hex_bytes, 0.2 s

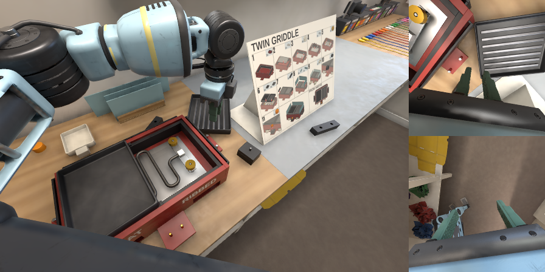R 483 316 -1, 0 100 1, 91 0 -42, 80. L 32 330 360, -1 100 0, 41 1 91, 24. Base. Head 10 50. Camera 430, 0 77 64, 100 0 0

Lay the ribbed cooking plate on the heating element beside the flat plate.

8008008008008008004559108A08878037FF9DCC82800800800800800
